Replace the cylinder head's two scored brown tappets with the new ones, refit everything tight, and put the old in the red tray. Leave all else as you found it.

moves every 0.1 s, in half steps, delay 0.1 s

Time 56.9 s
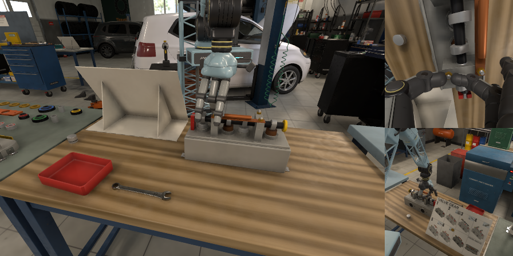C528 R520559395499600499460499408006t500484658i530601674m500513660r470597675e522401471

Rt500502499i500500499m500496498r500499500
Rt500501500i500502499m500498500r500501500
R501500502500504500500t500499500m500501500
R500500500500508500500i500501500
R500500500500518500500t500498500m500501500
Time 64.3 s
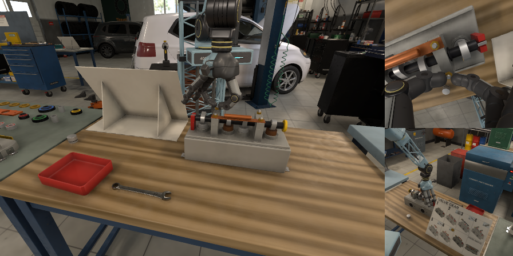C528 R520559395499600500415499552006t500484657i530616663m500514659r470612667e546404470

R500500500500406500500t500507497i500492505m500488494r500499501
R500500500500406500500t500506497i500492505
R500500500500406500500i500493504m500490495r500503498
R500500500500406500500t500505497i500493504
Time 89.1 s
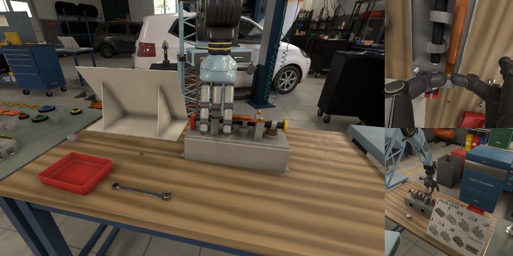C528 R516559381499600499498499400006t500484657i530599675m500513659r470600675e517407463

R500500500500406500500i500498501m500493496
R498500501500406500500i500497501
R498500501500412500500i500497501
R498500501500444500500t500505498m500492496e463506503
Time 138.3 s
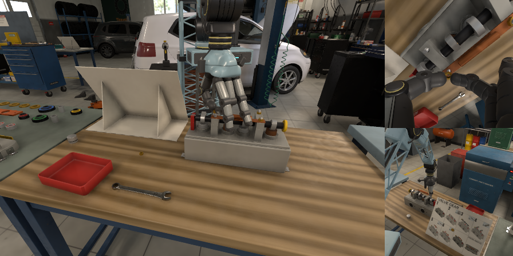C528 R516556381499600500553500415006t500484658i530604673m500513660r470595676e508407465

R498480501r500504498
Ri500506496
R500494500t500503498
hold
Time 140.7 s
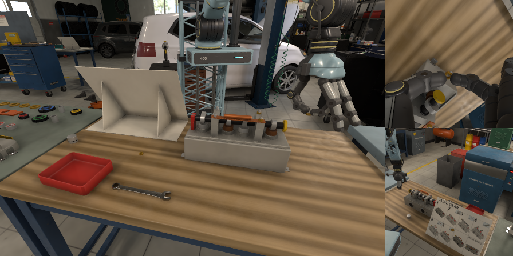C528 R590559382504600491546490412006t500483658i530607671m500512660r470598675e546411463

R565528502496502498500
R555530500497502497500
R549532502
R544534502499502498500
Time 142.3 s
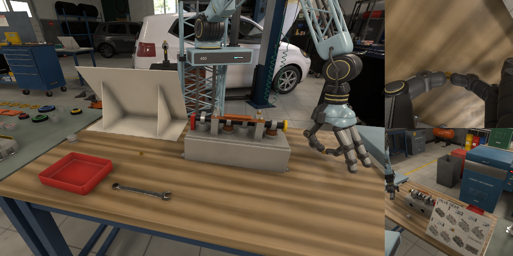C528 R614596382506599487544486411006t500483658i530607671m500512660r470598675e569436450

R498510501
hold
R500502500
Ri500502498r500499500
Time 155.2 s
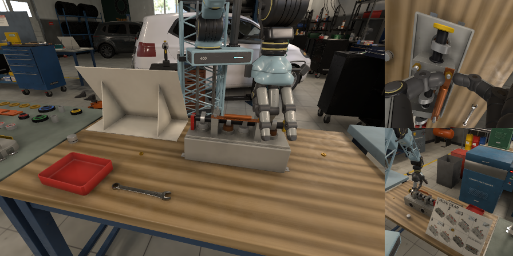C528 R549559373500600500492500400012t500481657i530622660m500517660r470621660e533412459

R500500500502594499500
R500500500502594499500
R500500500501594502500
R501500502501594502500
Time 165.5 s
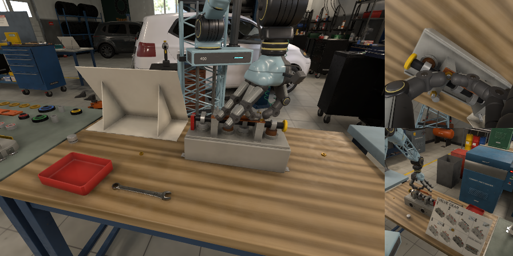C528 R549559373500600500405500469006t500484658i530625657m500513660r470620661e549413461

R500500500500484500500t500506496i500493506m500489494r500496503
R500500500500456500500t500506497i500493506r500492506
R500500500498426501500i500492506m500490495r500493505
R500500500498408501500i500492506r500496503
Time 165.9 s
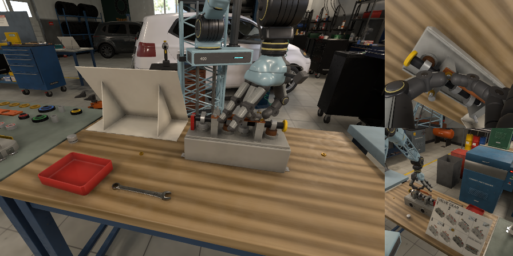C528 R549559373500600500410500456006t500484657i530619662m500513660r470614666e547413461

R500500500500404500500t500505498i500492506m500491496r500499500
R500500500500406500500i500492505m500492496r500501499
R498500501500406500500t500504498i500492505r500501499
R498500501500406500500i500492504m500493496
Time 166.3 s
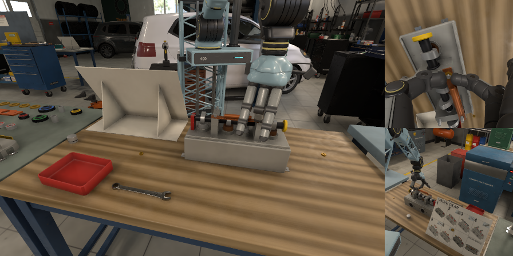C528 R549559373499600500457500410006t500484658i530609669m500513660r470605672e539412460

R498500501500406500500t500503498i500492504m500494496
R498500501499406498500i500493504m500494497
R498500501499404498500i500494503m500495497
R500500500500404500500
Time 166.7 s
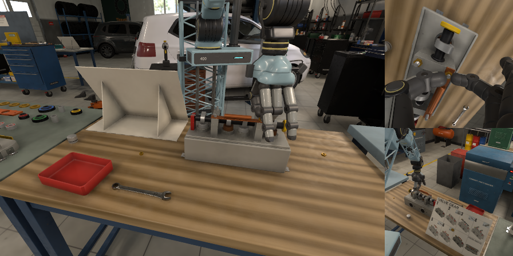C528 R549559373499600500523500403006t500484658i530600674m500513660r470603673e530412458

R500498500500412500500t500502499i500499500r500506496
R500498500500444500500
hold
R500500500500498500500t500503498m500494497
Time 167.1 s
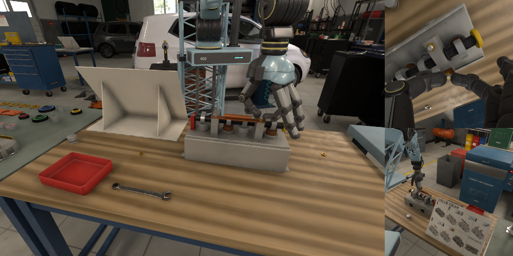C528 R549559373500600500573500432006t500484658i530597675m500513660r470605672e522413457

hold
Rt500502499m500496498r500503498
Rt500501500m500499500r500501499
R500500500500502500500t500499500m500501500r500501500
R500500500500508500500
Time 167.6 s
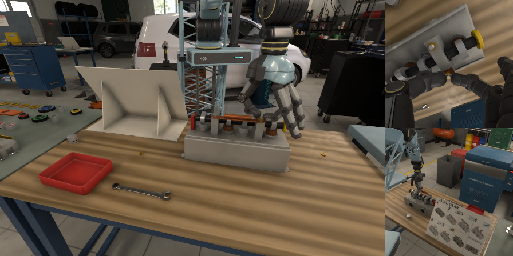C528 R549559373500600500574500433006t500484658i530597675m500513660r470604673e522413457

R500500500500518500500t500498500m500502500r500502499
R500500500500546500500t500497500i500511494m500503500r500509494
R500500500502576499500i500519489m500503500r500513491
R500500500502592499500i500520488r500513490
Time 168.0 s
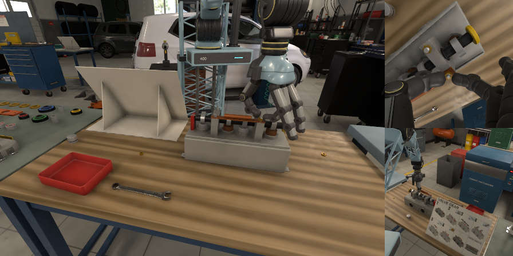C528 R549559373500600500562500422009t500482658i530599674m500515660r470608671e524413457

R500500500500594500500i500515490r500510492
R500500500500594500500i500509492r500508493e539496506
R500500500500594500500i500505495r500505496
R498500501500594500500i500505496r500505496
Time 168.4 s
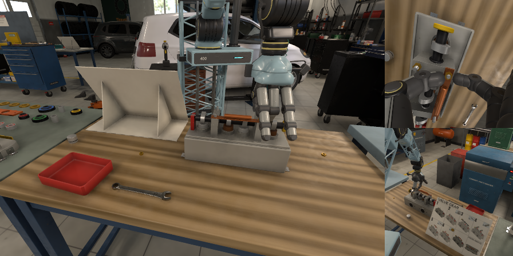C528 R549559373500600500492500400013t500481658i530620661m500517660r470621661e533412459

R501500502502594499500i500505496
R501498502502594499500
R499500498501594502500i500503497
R500500500501594502500
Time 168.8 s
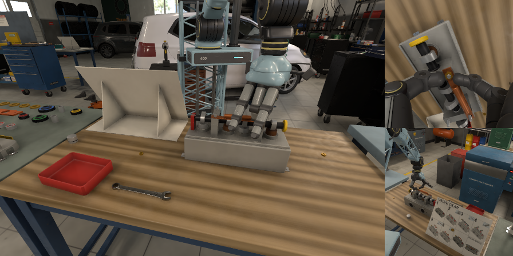C528 R549559373500600500438500422013t500481658i530623658m500517660r470623659e541412460

R501500502500588500500
R498500501500556500500
hold
hold
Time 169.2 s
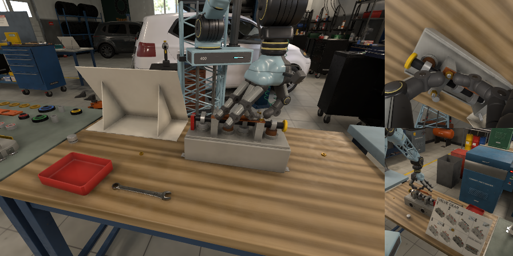C528 R549558373500600500405500470013t500481658i530624657m500517660r470623659e549413461

hold
R500500500t500502500m500498500
Rt500501500m500499500
Rt500503499i500498502m500494498r500501499
R500500500500498500500t500501500i500501500m500499500r500502498
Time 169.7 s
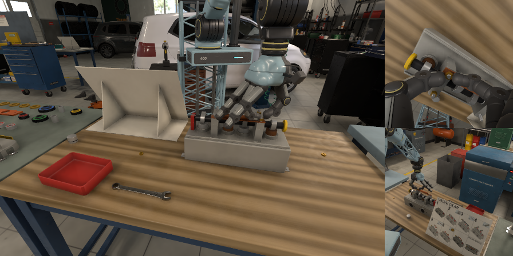C528 R549559373500600500405500469011t500482658i530624657m500516660r470623659e550413461

R500500500500494500500
R500500500500484500500t500504498i500498502m500493496r500500499
R500498500500456500500t500508495i500494505m500486492r500497503
R500498500500426500500t500510495i500491508m500483491r500493505
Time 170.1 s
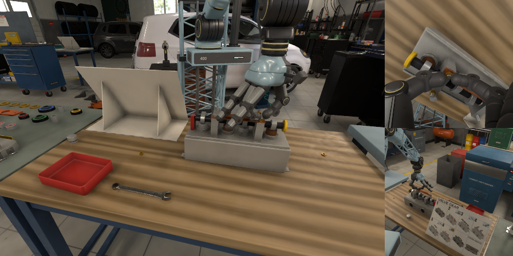C528 R549559373499600501408500461006t500484657i530623658m500514659r470620661e549413461

R500498500497408500500t500507496i500492507m500487493r500492506
R500498500497404500500t500506497i500492506m500489494r500492506
R500498500500404500500i500492506m500490494r500492505
R500498500500406500500t500505498m500491495r500493505
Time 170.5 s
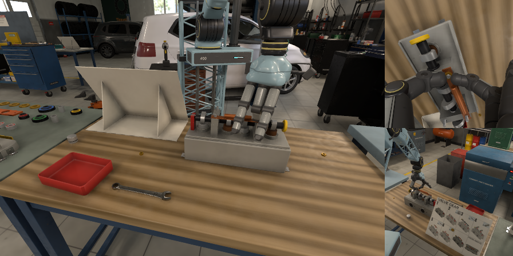C528 R549559373499600500450499414006t500484657i530611668m500513660r470611668e541412460

R500498500500406500500t500504498m500492496r500495503
R500498500500406500500r500495503
R500500500500406500500i500499500m500493496r500499500
R500498500499406498500t500503498m500494496r500498501
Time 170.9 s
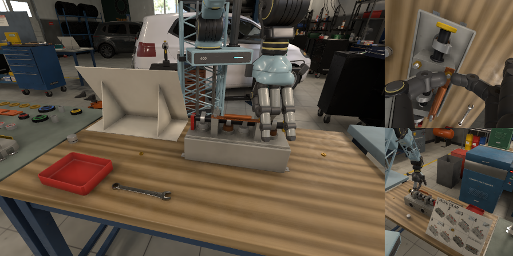C528 R549559373499600500515500401006t500484658i530608670m500513660r470604673e533412459

R500498500499406498500m500495497r500497501e447504493
R500498500500412500500i500495503r500496502
R500498500500444500500i500494504r500496502
R500500500500478500500r500496502
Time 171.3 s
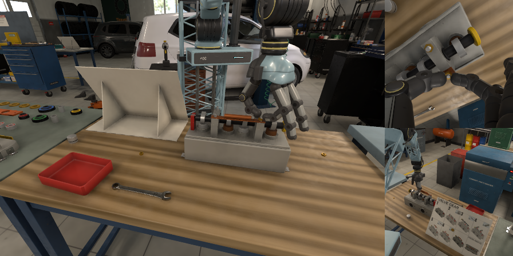C528 R549559373500600500571500430006t500484658i530605672m500513660r470601674e523413457

Ri500498501r500497501
Ri500502499
Rt500503499i500502499m500496498
Rt500501500i500501500m500499500r500501500
R500500500500502500500t500499500i500498501m500501500
R500500500500508500500
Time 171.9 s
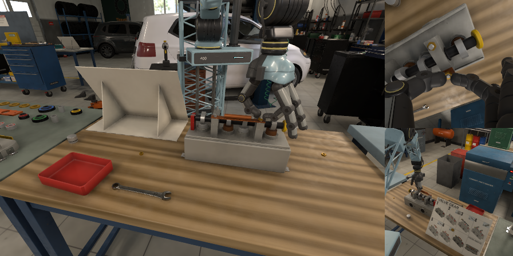C528 R549559373500600500574500433006t500484658i530604673m500513660r470598675e522413457

R500500500500518500500t500498500m500502500
R498500501500546500500t500497500i500509494m500504500r500510494
R500500500500576500500t500498500i500516489m500503500r500516490
R500500500500592500500i500517488r500516490
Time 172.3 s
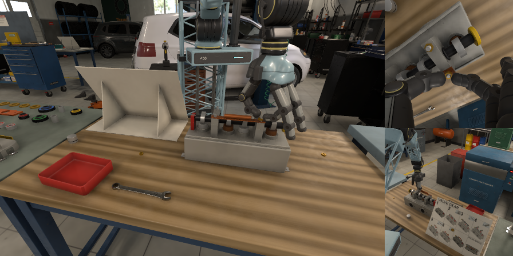C528 R549559373500600500562500422010t500482658i530603673m500515660r470600674e524413457

R501498502502594499500i500513490r500516489
R498498501502594499500i500508493r500511491
R500500500500594500500i500505495r500508494
R502502499500594500500
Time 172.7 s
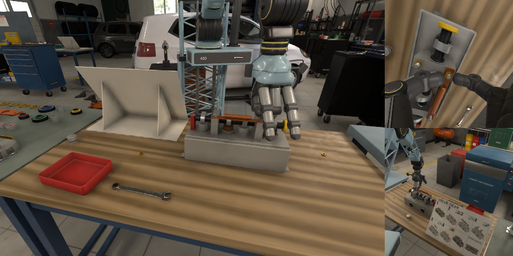C528 R549558373500600500509500400012t500481658i530620661m500517660r470619662e533412459

R501500502500594500500i500502498
R498500501500594500500r500501499
R500500500502594499500r500501499
R502500499502594499500i500501500
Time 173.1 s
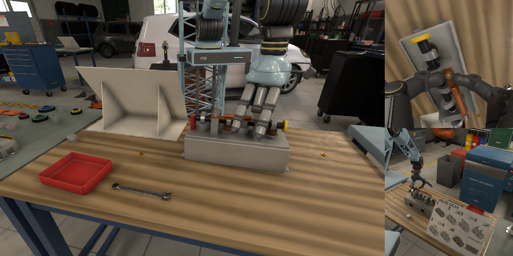C528 R549558373500600500438500422012t500481658i530624657m500517660r470624658e542412460

R500500500501586502500
R500500500501556502500
R500500500
hold
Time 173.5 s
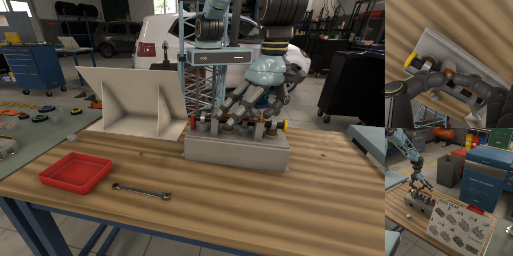C528 R549558373500600500406500466012t500481658i530625656m500517660r470624657e550413461

hold
Rt500502500m500498500
Rt500501500m500499500
R500500500500498500500t500503498i500498501m500494497r500498502
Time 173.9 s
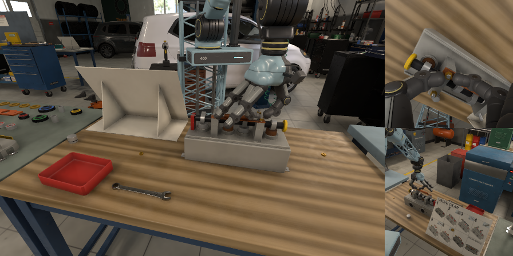C528 R549558373500600500405500470011t500482658i530625657m500516660r470624657e550413461

Rt500501500i500499500m500499500r500501500
R500500500500494500500i500501499m500499500
R500500500500484500500t500504499i500502499m500493497r500497503
R500500500500456500500t500509495i500499501m500486492r500493506
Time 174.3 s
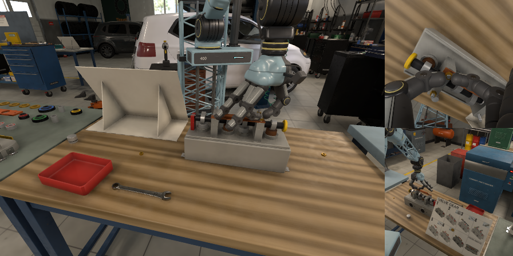C528 R549559373500600500406500466007t500483657i530621661m500514659r470625657e550413461

R501498502498426501500t500510495i500493505m500484491r500491508e458492497
R501498502497408500500t500507497i500492506m500488494r500491507
R500498500499404498500t500506497i500492506m500489495r500492506
R500498500500404500500t500505497i500492505m500490495r500494505
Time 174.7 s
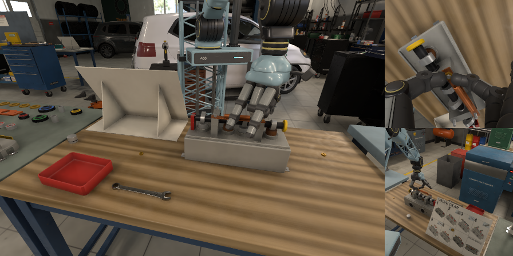C528 R549559373499600500429499429006t500484657i530615665m500513660r470615665e543412460

R500500500500406500500i500492505m500491495
R500500500500406500500t500504498i500492505m500493496r500499501
R500498500500406500500t500503498i500492505r500497502
R498498501500406500500i500492504m500494497
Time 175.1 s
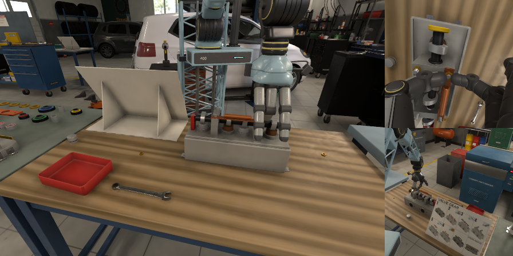C528 R549558373499600500498500400006t500484658i530605671m500513660r470609670e534412459

R498498501500406500500r500498501
R498498501500406500500i500496502m500495497
R500498500499412498500t500502498i500497501
R500498500499442498500i500498501r500499501
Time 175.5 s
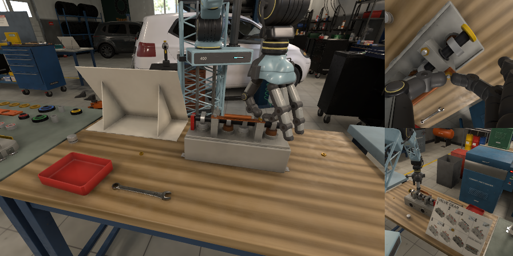C528 R549558373500600500561500421006t500484658i530598675m500513660r470606672e525413457

Rt500503498i500500499r500498501
R500500500i500501499m500494497r500499500
Rr500502499
Rt500503499i500499501m500495498r500501500
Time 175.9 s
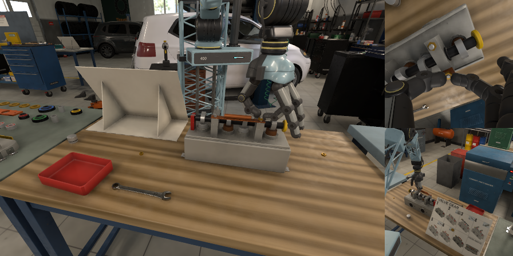C528 R549558373500600500574500433006t500484657i530596675m500513660r470604673e521413457

Rt500501499i500499500m500498499r500499501
R500500500500502500500t500499500m500501500
R500500500500508500500
R500500500500518500500t500498500i500501500m500502500
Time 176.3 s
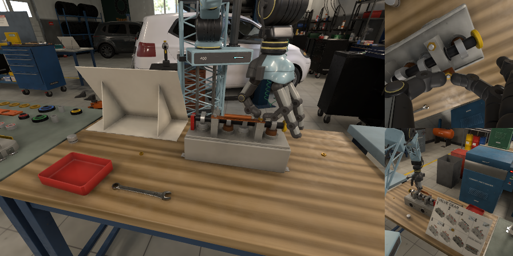C528 R549558373500600500573499432006t500484657i530595675m500513660r470605672e521413457

R498500501500546500500t500497500i500513494m500504500r500505496
R498500501502576499500t500498500i500518490m500503500r500513491
R501500502502592499500i500516490
R502498499501594502500i500514490r500510492
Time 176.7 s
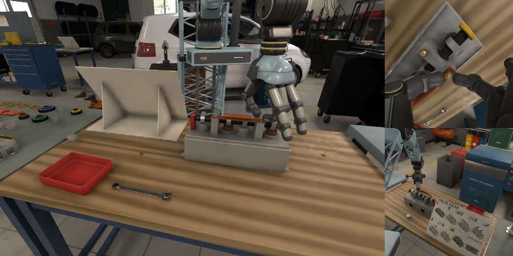C528 R549559373501600500542499409012t500481658i530609668m500516660r470613667e525413458

R500500500501594502500i500512491r500506495
R500500500500594500500i500508494
R498500501500594500500i500505496r500506495
R500500500500594500500
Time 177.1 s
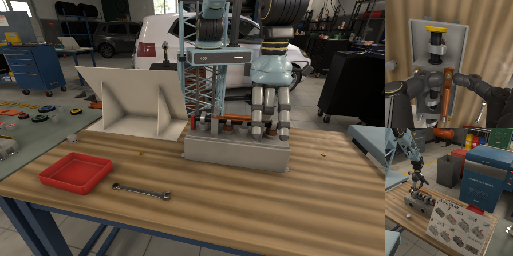C528 R549558373500600500475500403012t500481657i530622659m500517660r470618663e535412459

R503500500500594500500r500505496
R500502500502594499500r500505496
R498500501502594499500r500504496
R500500500500588500500
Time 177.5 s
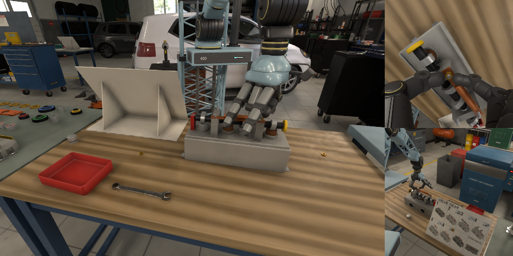C528 R549558373500600500420500440012t500481657i530624657m500517660r470623659e544412460

R500500500500556500500r500503497
R500500500r500503497
hold
hold
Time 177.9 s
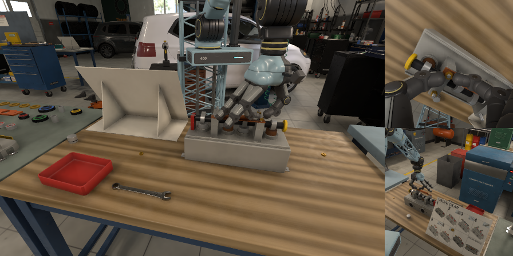C528 R549558373500600500405500470012t500481657i530624657m500517660r470621661e549413461

Rt500501500m500498500r500504496
Rm500499500
Rt500503499i500499501m500495498r500504497
R500500500500498500500t500501500i500501499m500499500r500505496
R500500500500494500500
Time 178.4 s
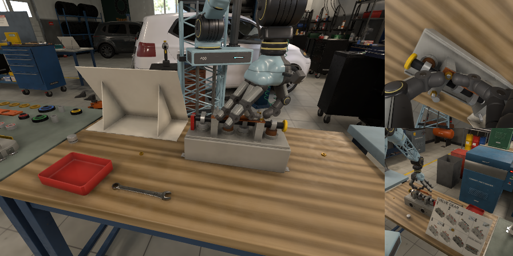C528 R549558373500600500405500469010t500482657i530624657m500515660r470620661e549413461

R500500500500484500500t500504498i500497502m500493497r500500499
R500498500498454501500t500509496i500493506m500486492r500495504
R500498500498424501500t500510495i500492506m500483490r500492506
R501498502498408501500t500507497i500492506m500488494r500492506
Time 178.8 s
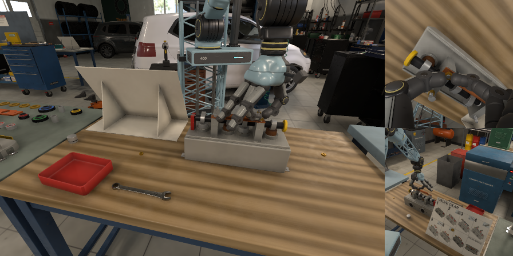C528 R549559373500600500408500461006t500484657i530622658m500513659r470621660e547413461

R500498500500406500500i500492506r500495503
R500498500500406500500t500506497i500492505m500489494r500498501
R500498500500406500500t500505497i500492505m500491495
R500498500500406500500t500504498i500492505m500492496r500503498
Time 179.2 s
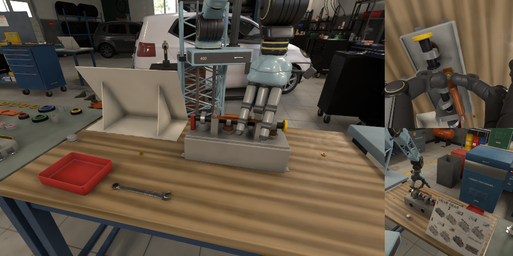C528 R549558373500600500457500410006t500484657i530611667m500513660r470605672e539412460

R500498500500406500500t500503498i500492505m500493496e448500495
R500498500500406500500i500492504m500494496
R500498500499406498500i500492504m500495497
R500498500499406498500t500502498
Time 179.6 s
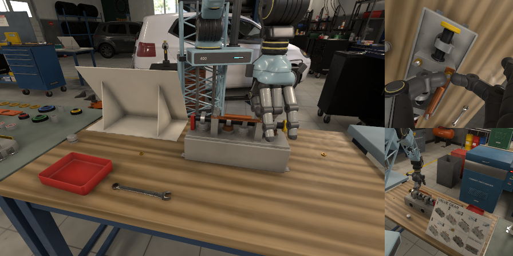C528 R549558373500600500524500403006t500484658i530601673m500513660r470604673e529412458

R500498500500412500500i500498501m500496498r500505497
R500498500500442500500i500501500
Rt500503499m500495498r500505496
hold
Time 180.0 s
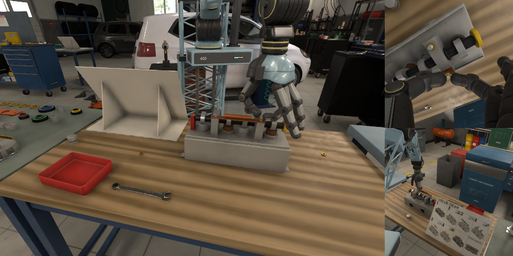C528 R549558373500600500571500430006t500484657i530597675m500513660r470606672e522413457

Rm500495497r500502498
Rm500496498r500504498
Rt500501499m500499499r500503498
R500500500500502500500t500499500m500501500r500502499
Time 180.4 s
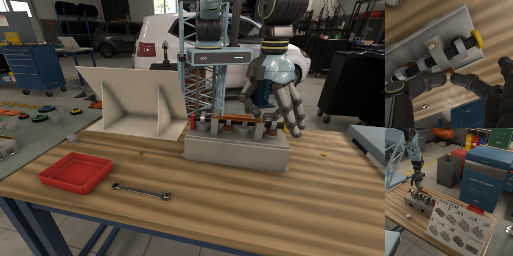C528 R549558373500600500574500433006t500484658i530598675m500513660r470605672e521413457

R500500500500508500500
R500500500500518500500t500498500m500502500r500498501
R498500501500546500500t500497500i500510495m500504500r500506496
R498500501500576500500t500498500i500516490r500512492
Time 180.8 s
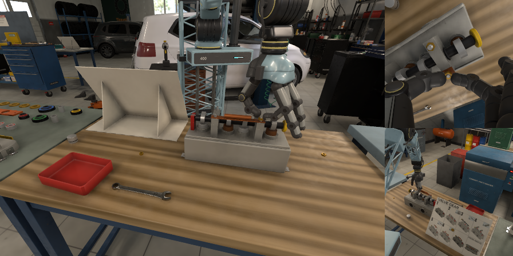C528 R549558373500600500570500428007t500483658i530598675m500514660r470607671e522413457

R501500502500592500500i500516490r500514489
R503500500500594500500i500515489r500511491
R500500500502594499500i500511491r500509493
R500500500502594499500i500507494r500507493
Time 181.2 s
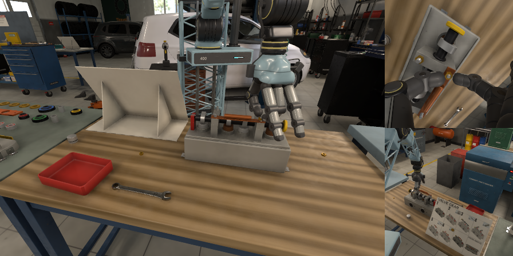C528 R549558373500600499526499403012t500481658i530615665m500517660r470616664e530412459

R500500500500594500500i500504496r500503497
R501500502501594502500r500502498
R500500500501594502500
R499500498500594500500
